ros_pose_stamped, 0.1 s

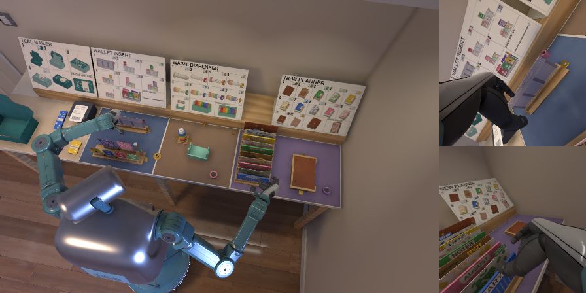R 432 -608 139, 76 30 -58, 36 -93 0, 33, tips 15 13 124, 15 80 125, 7 44 74. L 595 244 166, -1 34 -94, -100 -1 0, 34, tips 15 -13 125, 15 -80 126, 6 -44 74. Base. Camera -84 -464 1482, 44 8 -90, 18 -98 0
right_pose: {position: {x: 0.4321, y: -0.6077, z: 0.1393}, orientation: {x: -0.873, y: -0.164, z: -0.451, w: 0.085}}
right_gripper: {position: 0.0335}
right_thumb: {thumb_x: 0.0153, thumb_y: 0.0134, thumb_z: 0.1243}
right_index: {index_x: 0.0149, index_y: 0.0801, index_z: 0.1254}
right_middle: {middle_x: 0.0066, middle_y: 0.0437, middle_z: 0.0742}
left_pose: {position: {x: 0.5951, y: 0.2439, z: 0.1658}, orientation: {x: -0.698, y: 0.695, z: 0.125, w: 0.121}}
left_gripper: {position: 0.0339}
left_thumb: {thumb_x: 0.0155, thumb_y: -0.0132, thumb_z: 0.1246}
left_index: {index_x: 0.0150, index_y: -0.0805, index_z: 0.1255}
left_middle: {middle_x: 0.0064, middle_y: -0.0436, middle_z: 0.0739}
base: {forward: 0.0000, left: 0.0000, turn_left: 0.000}

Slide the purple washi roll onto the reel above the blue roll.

right_pose: {position: {x: 0.4280, y: -0.6574, z: 0.1123}, orientation: {x: -0.879, y: -0.125, z: -0.455, w: 0.065}}
right_thumb: {thumb_x: 0.0153, thumb_y: 0.0138, thumb_z: 0.1243}
right_index: {index_x: 0.0149, index_y: 0.0805, index_z: 0.1254}
right_middle: {middle_x: 0.0066, middle_y: 0.0438, middle_z: 0.0736}
left_pose: {position: {x: 0.5952, y: 0.2438, z: 0.1658}, orientation: {x: -0.698, y: 0.695, z: 0.125, w: 0.121}}
left_thumb: {thumb_x: 0.0156, thumb_y: -0.0133, thumb_z: 0.1246}
left_index: {index_x: 0.0151, index_y: -0.0804, index_z: 0.1255}
left_middle: {middle_x: 0.0064, middle_y: -0.0432, middle_z: 0.0735}
base: {forward: 0.0001, left: -0.0003, turn_left: 0.000}
